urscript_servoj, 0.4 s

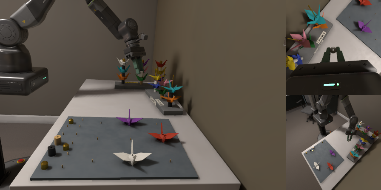R joints -9 49 85 -36 35 -101, 671 -37 186, 30 -29 -91, -68 -73 1, 20. Torso joints 529. Base. Camera 598 -1026 381, 9 95 -31, 99 -7 7
servoj([-0.1488, 0.8525, 1.4920, -0.6198, 0.6126, -1.7661])
rq_move(210)
set_torso([0.529])
set_base([0.000, 0.000, 0.0000])

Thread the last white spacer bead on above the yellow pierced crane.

servoj([-0.2479, 0.8768, 1.3363, -0.4729, 0.6382, -2.1148])
rq_move(255)
set_base([0.000, 0.000, 0.0001])
